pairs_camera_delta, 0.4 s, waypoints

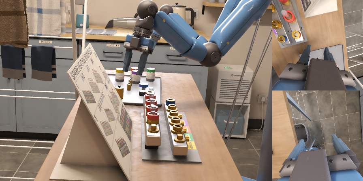R 74 -222 2268, -39 89 25, 2 -27 96, 94. L -12 -73 1507, -24 97 3, -90 -23 38, 47. Base. Camera 1338, 5 -96 -27

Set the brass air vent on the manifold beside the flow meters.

R: position x=+0 y=+0 z=+0 | L: position x=-52 y=+34 z=+129 rotation rx=+15.7 ry=-15.3 rz=-13.6 | base forward=+0 left=+0 turn_left=+0.0
